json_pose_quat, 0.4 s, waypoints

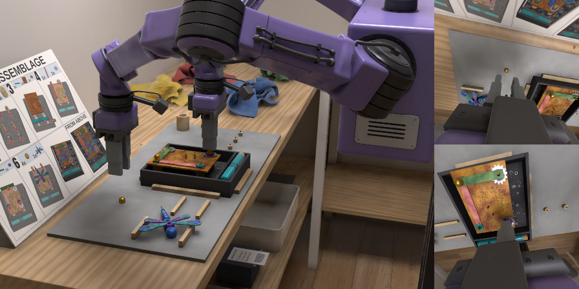R 424 11 81, 0 0 -100, 2 -100 0, 0. L 550 207 89, 0 0 -100, 1 -100 0, 24. Base. Camera 10 1278 597, 28 -89 -36, -95 -30 1
{"right": {"position": [0.424, 0.011, 0.081], "rotation": [0.000, -1.000, -0.008, 0.000], "gripper": 0.000}, "left": {"position": [0.550, 0.207, 0.089], "rotation": [0.002, -1.000, -0.004, -0.002], "gripper": 0.024}, "base": [0.000, 0.000, 0.000]}

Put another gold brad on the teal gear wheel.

{"right": {"position": [0.424, 0.011, 0.067], "rotation": [0.001, -1.000, -0.008, 0.003]}, "left": {"position": [0.552, 0.207, 0.088], "rotation": [0.001, -1.000, -0.004, -0.002]}}
